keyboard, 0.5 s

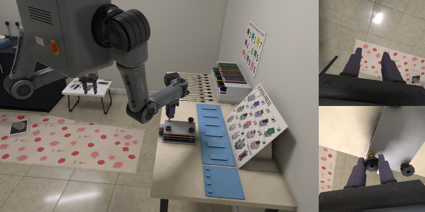R 82 712 1098, 0 100 0, 43 0 -90, 29. L -370 640 1204, 2 100 0, -100 2 -2, 44. Base. Camera 828, 2 52 86, 100 -3 0

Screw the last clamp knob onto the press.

R> f15 x6
